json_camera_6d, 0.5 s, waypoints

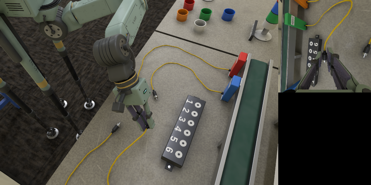R 25 93 575, 36 79 50, -82 2 57, 14. Camera 634, -1 -55 -83
{"arm": {"position": [0.025, 0.093, 0.575], "rotation": [-0.437, 0.615, -0.657, -0.822, 0.023, 0.568], "gripper": 0.014}}

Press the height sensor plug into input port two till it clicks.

{"arm": {"position": [0.079, 0.058, 0.580], "rotation": [-0.111, 0.369, -0.923, -0.799, 0.519, 0.303], "gripper": 0.000}}
